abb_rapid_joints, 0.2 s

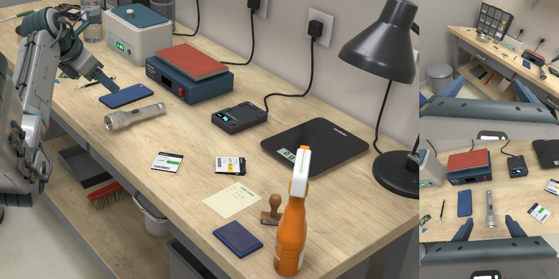R joints 39 -9 73 -36 -85 -129, 776 -249 146, 44 -45 -77, -77 -63 -7, 73. L joints 11 15 95 53 -43 -23, 698 253 117, 84 -43 -32, -36 -90 25, 110. Torso joints 791. Camera -404 -493 760, 84 0 -55, 2 -100 3
T_ROB_R: MoveAbsJ [39.1,-9.2,73.3,-36.2,-84.7,-129.4], vmax, fine, tool0;
T_ROB_R: g_MoveTo 73.0;
T_ROB_L: MoveAbsJ [11.4,14.8,94.6,52.7,-42.7,-22.7], vmax, fine, tool0;
T_ROB_L: g_MoveTo 110.0;
Set_torso [790.5];

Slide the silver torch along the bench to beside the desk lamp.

T_ROB_R: MoveAbsJ [38.9,-9.1,73.2,-36.0,-84.4,-129.3], vmax, fine, tool0;
T_ROB_L: MoveAbsJ [11.3,14.6,94.2,52.9,-42.4,-23.3], vmax, fine, tool0;
Set_torso [765.6];
